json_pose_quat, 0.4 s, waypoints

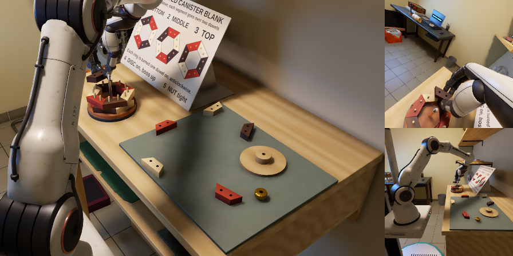R 431 530 108, -17 -5 -98, -26 96 0, 21, tips 22 46 176, 33 88 178, 9 88 177, -14 61 80, -31 59 72. Base. Camera -11 -499 661, 50 65 -57, 80 -60 2
{"arm": {"position": [0.431, 0.530, 0.108], "rotation": [0.087, 0.133, -0.987, 0.012], "gripper": 0.021, "thumb": [0.022, 0.046, 0.176], "index": [0.033, 0.088, 0.178], "middle": [0.009, 0.088, 0.177], "ring": [-0.014, 0.061, 0.080], "little": [-0.031, 0.059, 0.072]}, "base": [0.000, 0.000, 0.000]}

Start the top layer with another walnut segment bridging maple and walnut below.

{"arm": {"position": [0.429, 0.528, 0.104], "rotation": [0.093, 0.133, -0.987, 0.001], "gripper": 0.007, "thumb": [0.022, 0.057, 0.173], "index": [0.032, 0.083, 0.176], "middle": [0.009, 0.083, 0.175], "ring": [-0.014, 0.062, 0.079], "little": [-0.030, 0.059, 0.073]}}
